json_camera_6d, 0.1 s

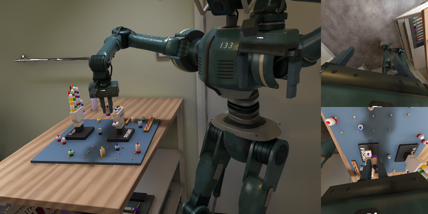R -216 11 1228, 5 83 56, -100 6 0, 16. L 226 -44 647, 7 95 32, -58 -22 78, 110. Base. Camera 552, -7 -95 -32
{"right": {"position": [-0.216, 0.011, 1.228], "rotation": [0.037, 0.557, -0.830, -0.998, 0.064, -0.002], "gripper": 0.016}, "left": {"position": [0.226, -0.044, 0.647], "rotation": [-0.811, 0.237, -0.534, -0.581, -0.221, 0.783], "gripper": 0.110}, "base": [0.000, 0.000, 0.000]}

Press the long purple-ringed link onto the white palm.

{"right": {"position": [-0.197, 0.012, 1.238], "rotation": [-0.111, 0.569, -0.815, -0.989, 0.020, 0.148], "gripper": 0.000}, "left": {"position": [0.226, -0.044, 0.647], "rotation": [-0.811, 0.237, -0.534, -0.581, -0.221, 0.784], "gripper": 0.110}, "base": [0.000, 0.000, 0.000]}
